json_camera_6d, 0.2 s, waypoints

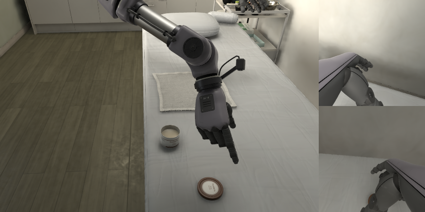R 176 86 626, 45 75 48, -25 63 -74, 71, tips 15 -12 123, 26 104 124, 5 44 74, -11 40 66, -27 38 60. L 371 -386 1004, 36 92 -14, -87 28 -41, 96, tips 15 12 123, 26 -105 124, 5 -106 125, -16 -106 122, -40 -102 103. Base. Camera 603, 0 -81 -59
{"right": {"position": [0.176, 0.086, 0.626], "rotation": [0.856, -0.210, -0.473, -0.253, 0.628, -0.736], "gripper": 0.071, "thumb": [0.015, -0.012, 0.123], "index": [0.026, 0.104, 0.124], "middle": [0.005, 0.044, 0.074], "ring": [-0.011, 0.040, 0.066], "little": [-0.027, 0.038, 0.060]}, "left": {"position": [0.371, -0.386, 1.004], "rotation": [0.338, -0.268, -0.902, -0.869, 0.279, -0.409], "gripper": 0.096, "thumb": [0.015, 0.012, 0.123], "index": [0.026, -0.105, 0.124], "middle": [0.005, -0.106, 0.125], "ring": [-0.016, -0.106, 0.122], "little": [-0.040, -0.102, 0.103]}, "base": [0.000, 0.000, 0.000]}

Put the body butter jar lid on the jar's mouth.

{"right": {"position": [0.144, 0.107, 0.626], "rotation": [0.878, -0.207, -0.431, -0.233, 0.602, -0.764], "gripper": 0.071, "thumb": [0.015, -0.012, 0.123], "index": [0.026, 0.104, 0.124], "middle": [0.005, 0.043, 0.074], "ring": [-0.011, 0.040, 0.066], "little": [-0.027, 0.038, 0.060]}, "left": {"position": [0.371, -0.386, 1.005], "rotation": [0.339, -0.268, -0.902, -0.868, 0.280, -0.409], "gripper": 0.096, "thumb": [0.015, 0.012, 0.123], "index": [0.026, -0.105, 0.124], "middle": [0.005, -0.106, 0.125], "ring": [-0.016, -0.106, 0.122], "little": [-0.040, -0.102, 0.103]}, "base": [0.000, 0.000, 0.000]}
